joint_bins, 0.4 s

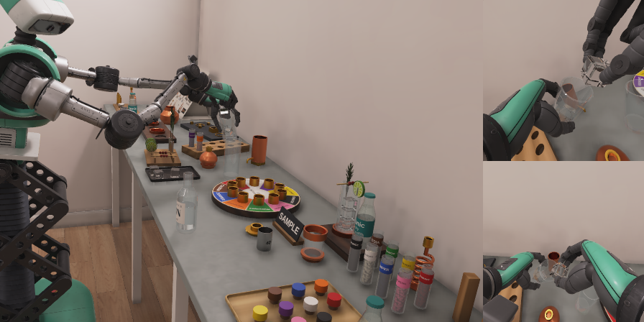R joints 68 12 -40 80 23 -66 65, 707 -7 249, 32 50 -81, 94 -28 20, 25, tips 15 26 124, 23 67 126, 6 66 126, -10 42 56, -22 41 51. L joints 82 24 -73 59 60 -34 38, 756 63 154, 26 -37 -89, -94 10 -32, 53, tips 15 -13 124, 23 -81 125, 6 -81 126, -10 -43 56, -22 -42 51. Torso joints 238. Base. Camera 140 -1578 568, 37 88 -30, 93 -36 7

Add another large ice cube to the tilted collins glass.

131 123 123 115 126 140 132 28 128 128 128 128 128 128 128 128 128 128 128 128 128 128 128 128 128 128 128 128 128 128 102 128 128 128 128 128 128 128 128 128 128 128 128 128 128 128 128 128 128 128
